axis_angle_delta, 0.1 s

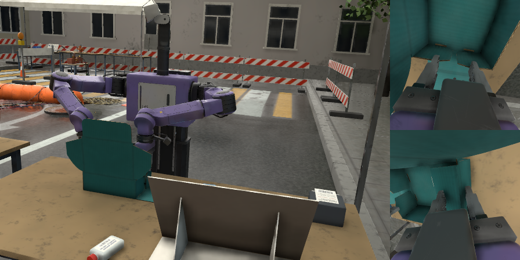R 535 -113 861, 15 35 -92, 6 -94 -35, 42. L 518 103 872, 1 0 -100, -100 1 -1, 62. Base. Camera 1731 596 1388, -94 -23 -25, -25 97 6

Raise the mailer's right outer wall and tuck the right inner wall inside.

right position: 0.3 -0.1 -2.2; rotation: -0.91 -0.39 -0.18 13.3; gripper: 3.2
left position: -0.1 0.1 -1.1; rotation: -0.08 0.99 0.06 0.5; gripper: 6.4
base: 0.0 0.0 0.0
